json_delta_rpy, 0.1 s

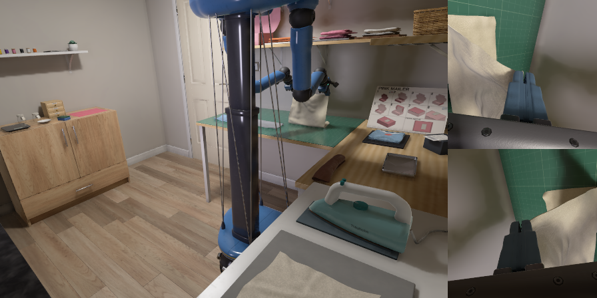R 611 -175 1050, 74 0 -67, -67 0 -74, 2. L 611 65 1051, 74 0 -67, 67 0 74, 2. Base. Camera -1204 -821 1380, 70 62 -36, 65 -76 -6

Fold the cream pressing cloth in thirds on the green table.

{"right": {"position": {"x": -9.3, "y": 0.0, "z": -11.1}, "rotation": {"roll": 0.0, "pitch": 2.0, "yaw": 0.0}, "grip": 0.00}, "left": {"position": {"x": -9.8, "y": 0.1, "z": -10.8}, "rotation": {"roll": 0.0, "pitch": 1.7, "yaw": 0.0}, "grip": 0.00}}
